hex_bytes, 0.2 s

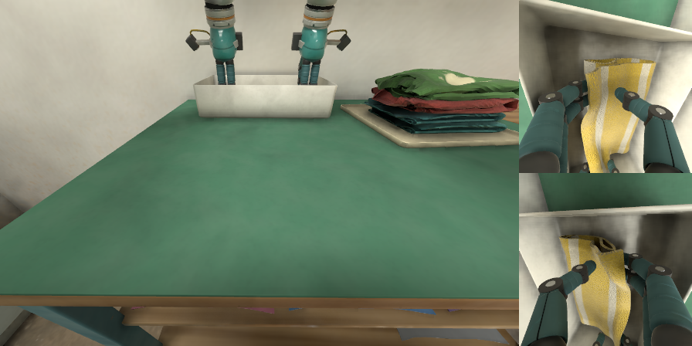R 120 96 534, 0 94 33, 1 33 -94, 26, tips 0 -22 146, 12 21 147, -12 21 147. L -81 96 530, 0 95 32, -1 -32 95, 26, tips 0 22 145, 12 -21 147, -12 -21 147. Base. Head 0 36. Camera 149, 0 58 81, 100 0 0

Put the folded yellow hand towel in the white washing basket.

8018057FE7F7800800C9F8008008008008008008008008007FE7FC7FD800800800CBA800800800800800800800800800800800800800800
